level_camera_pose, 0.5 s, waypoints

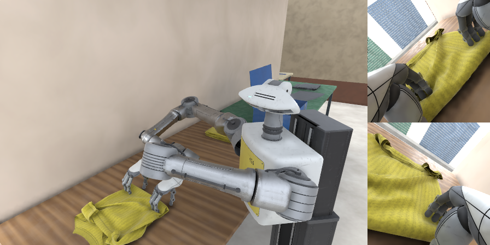R -246 719 965, -10 99 -7, -85 -12 -52, 59, tips 12 13 134, 25 89 135, 6 88 135, -11 90 131. L -109 719 849, -11 99 -6, 85 12 52, 59, tips 12 -13 134, 25 -89 135, 7 -89 135, -12 -89 131. Base. Camera 741, -1 36 93, 100 2 0
R439680491490599493415488448059t500500500i500500500m500500500r500500500 L473680462489599494585512552059t500500500i500500500m500500500r500500500 B500500500

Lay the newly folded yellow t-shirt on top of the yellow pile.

R437681490485599491416483449043t501507500i500491500m501492500r500491500 L471681461485598491584517551033t502493500i500509500m500509500r500510500
